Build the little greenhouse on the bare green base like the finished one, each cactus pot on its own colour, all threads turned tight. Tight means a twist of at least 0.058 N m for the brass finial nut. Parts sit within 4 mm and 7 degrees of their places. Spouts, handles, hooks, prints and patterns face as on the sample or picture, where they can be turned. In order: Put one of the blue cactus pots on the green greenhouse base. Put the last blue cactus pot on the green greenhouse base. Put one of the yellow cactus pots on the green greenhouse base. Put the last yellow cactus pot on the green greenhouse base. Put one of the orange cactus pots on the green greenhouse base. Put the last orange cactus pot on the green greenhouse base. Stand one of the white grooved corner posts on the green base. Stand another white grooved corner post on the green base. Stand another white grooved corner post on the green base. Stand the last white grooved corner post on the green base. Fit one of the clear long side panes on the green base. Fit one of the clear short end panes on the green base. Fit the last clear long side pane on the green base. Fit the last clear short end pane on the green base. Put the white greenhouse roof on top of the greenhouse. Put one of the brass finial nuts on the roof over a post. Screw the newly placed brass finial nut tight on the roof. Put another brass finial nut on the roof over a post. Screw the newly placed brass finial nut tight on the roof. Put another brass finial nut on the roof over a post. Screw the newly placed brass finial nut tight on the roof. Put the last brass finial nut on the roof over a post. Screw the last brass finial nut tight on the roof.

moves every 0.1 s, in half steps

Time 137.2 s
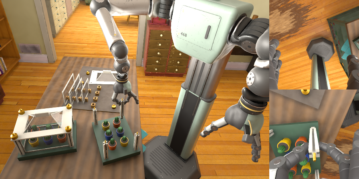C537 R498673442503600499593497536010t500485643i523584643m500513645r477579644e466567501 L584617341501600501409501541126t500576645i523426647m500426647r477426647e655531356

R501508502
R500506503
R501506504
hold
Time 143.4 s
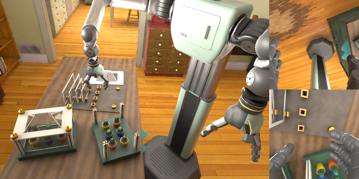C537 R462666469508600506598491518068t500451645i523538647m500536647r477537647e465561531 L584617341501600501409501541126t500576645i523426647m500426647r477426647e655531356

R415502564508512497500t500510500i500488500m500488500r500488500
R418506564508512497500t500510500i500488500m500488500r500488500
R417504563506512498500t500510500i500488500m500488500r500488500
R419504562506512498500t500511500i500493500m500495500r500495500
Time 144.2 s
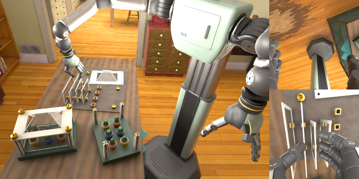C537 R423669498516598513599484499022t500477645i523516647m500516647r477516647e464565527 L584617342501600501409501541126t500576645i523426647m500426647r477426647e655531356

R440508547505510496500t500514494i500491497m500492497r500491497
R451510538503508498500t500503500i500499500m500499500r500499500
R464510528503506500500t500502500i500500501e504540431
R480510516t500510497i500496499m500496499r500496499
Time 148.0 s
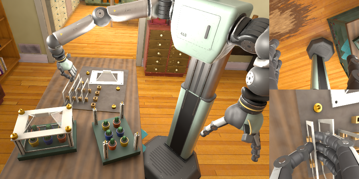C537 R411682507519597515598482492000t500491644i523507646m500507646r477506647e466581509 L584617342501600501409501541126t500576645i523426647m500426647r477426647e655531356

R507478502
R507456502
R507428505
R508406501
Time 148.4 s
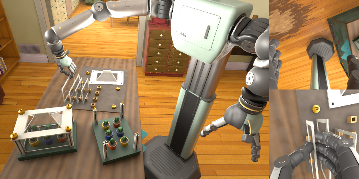C537 R411673507519597515598482492000t500491644i523507646m500507646r477506647e464573514 L584617341501600501409501541126t500576645i523426647m500426647r477426647e655531356

R516396488500496500500
R525398470502492499500
R536412452502490499500
R546428433500488500500
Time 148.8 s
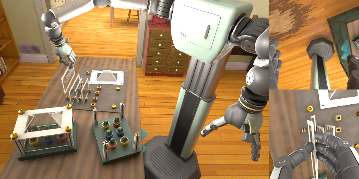C537 R415652501518597516598482497000t500491644i523507646m500507646r477506646e464558521 L584617342501600501409501541126t500576645i523426647m500426647r477426647e655531356

R553442422499488498500
R558452419499490498500
R559458413500490500500
R559464413500490500500e510460451
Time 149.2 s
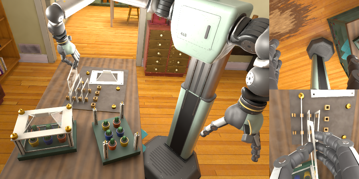C537 R427642483516597518598482505000t500491644i523507646m500507646r477506646e466548519 L584617341501600501409501541126t500576645i523426647m500426647r477426647e655531356

R560470412499488498500e513458439
R560476412499488498500e515462432
R561480409499490498500e516472434
R562482411500490500500
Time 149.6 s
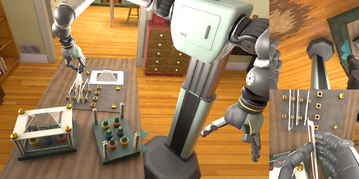C537 R438637466516597519598482513000t500491644i523507646m500507646r477506646e469539506 L584617341501600501409501541126t500576645i523426647m500426647r477426647e655531356

R562486411500490500500e520486428
R559490410499488498500e527484421
R559494410499488498500e529492421
R560496412497490500500
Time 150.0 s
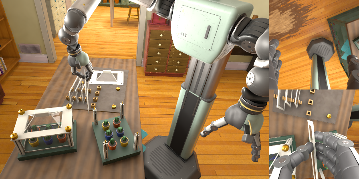C537 R453634443514597521596481522000t500491644i523507646m500507646r477506646e474536491 L584617341501600501409501541126t500576645i523426647m500426647r477426647e655531356

R560500412498490501500
R557506414500490500500
R553512422499490498500
R546516433499492498500
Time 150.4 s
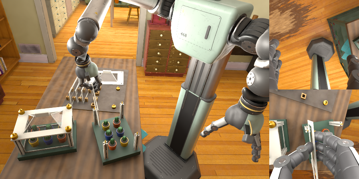C537 R464635426513597522594481528000t500491644i523507646m500507646r477506646e481539475 L584617341501600501409501541126t500576645i523426647m500426647r477426647e655531356

R534524453497494500500
R521530471498494501500
R508526491
R503518500
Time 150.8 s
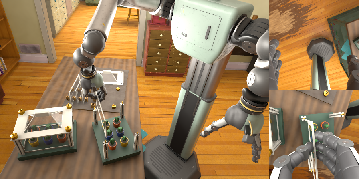C537 R471642416511597522593482533000t500491644i523507646m500507646r477506646e485544467 L585617341501600501409501541126t500576645i523426647m500426647r477426647e655531356

R501510504
hold
hold
hold
hold
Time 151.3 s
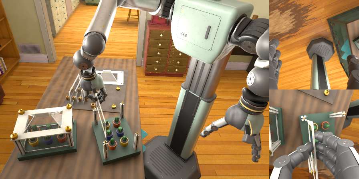C537 R471643416511597522593482533000t500491644i523507646m500507646r477506646e485545467 L585617341501600501409501541126t500576645i523426647m500426647r477426647e655531356

hold
R497500505
R495500507
hold
hold
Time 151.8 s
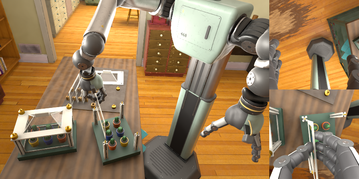C537 R470643416512597522593482533000t500491644i523507646m500507646r477506646e485545467 L584617341501600501409501541126t500576645i523426647m500426647r477426647e655531356

hold
R497502510493498498500
R493504513486498498500
R490508516486498498500
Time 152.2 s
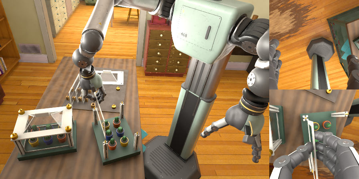C537 R469644417512598516592483535000t500491644i523507646m500507646r477506646e481544471 L585617341501600501409501541126t500576645i523426647m500426647r477426647e655531356

R490510513488498497500
R496512508
R501510502497500500500
R503508500
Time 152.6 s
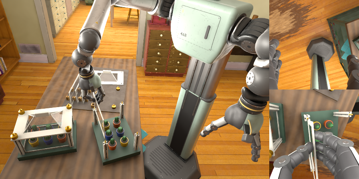C537 R468647418513598512592483536000t500491644i523507646m500507646r477506646e478546476 L584617341501600501409501541126t500576645i523426647m500426647r477426647e655531356

R501506502
R501506507
R497506510
R498506507503500500500
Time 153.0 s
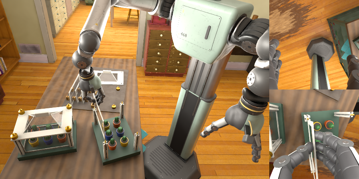C537 R468648418513598512592484536000t500491644i523507646m500507646r477506646e478547476 L585617341501600501409501541126t500576645i523426647m500426647r477426647e655531356

R503504500507500502500
R506502498505500503500i500490495m500492496r500490496
R503502498505500503500
R502502499504500502500
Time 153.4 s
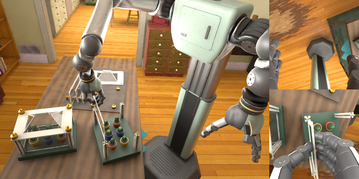C537 R468650417511598517592484535000t500491644i523507646m500507646r477506647e480548472 L585617341501600501409501541126t500576645i523426647m500426647r477426647e655531356

R503504500503500500500
R501502502503500500500
R503502500504500502500
hold
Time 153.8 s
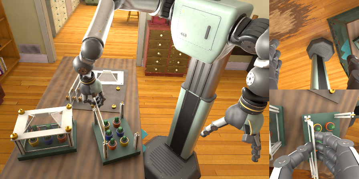C537 R468650416510598519592483535000t500491644i523507646m500507646r477506647e482549468 L584617341501600501409501541126t500576645i523426647m500426647r477426647e655531356

hold
hold
hold
R501510504
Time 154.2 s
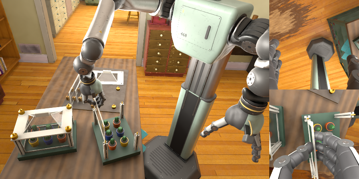C537 R468651416510598519592484535000t500491644i523507646m500507646r477506647e483549468 L584617341501600501409501541126t500576645i523426647m500426647r477426647e655531356

R501524504
R501536504
R501538502
R501542502
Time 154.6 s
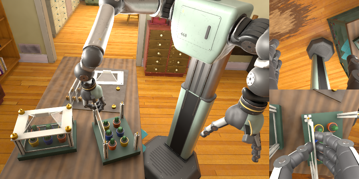C537 R469659416510598520592483535000t500491644i523507646m500507646r477506647e483553467 L584617341501600501409501541126t500576645i523426647m500426647r477426647e655531356

R500542503
R501542504
R501542504
R502540503
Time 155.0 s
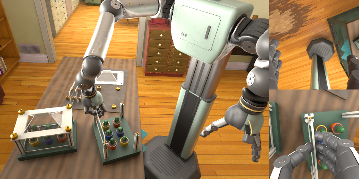C537 R468667416510598520592483535000t500491644i523507646m500507646r477506647e483560465 L584617341501600501409501541126t500576645i523426647m500426647r477426647e655531356

R502538503
R501530504
R501524504497500500500
R500516503
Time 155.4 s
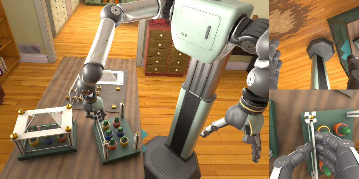C537 R469675416510598519592483535000t500491644i523507646m500507646r477506647e484565464 L584617341501600501409501541126t500576645i523426647m500426647r477426647e655531356

R501510504
R501504504
hold
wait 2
R502498503500502500500t500509496i500495498m500496498r500495498
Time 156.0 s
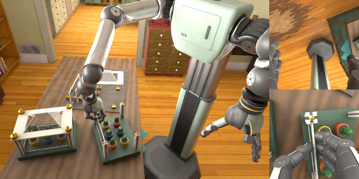C537 R468676416510598519592484535000t500491644i523507646m500507646r477506647e484567464 L584617341501600501409501541126t500576645i523426647m500426647r477426647e655531356

Rt500499500i500499500m500499500r500499500
Ri500501500m500501500r500501500
hold
Rt500500499i500501500m500501500r500501500
R500500503500498500500t500499500i500501500m500501500r500501500
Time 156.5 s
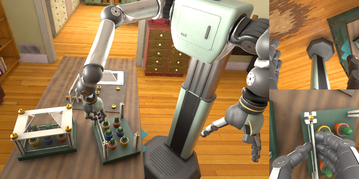C537 R469676416511598519593484534002t500489645i523508646m500508646r477508647e484567464 L584617341501600501409501541126t500576645i523426647m500426647r477426647e655531356

Rt500495500i500505500m500505500r500505500
R501498504t500494500i500506500m500506500r500507499
hold
Rt500498500
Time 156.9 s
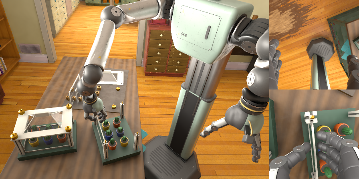C537 R469676416510598519592483535012t500484645i523514646m500513646r477513646e484567464 L585617341501600501409501541126t500576645i523426647m500426647r477426647e655531356

R501496504r500501500
R501482504
R499462506500502500500
R495438517500504500500
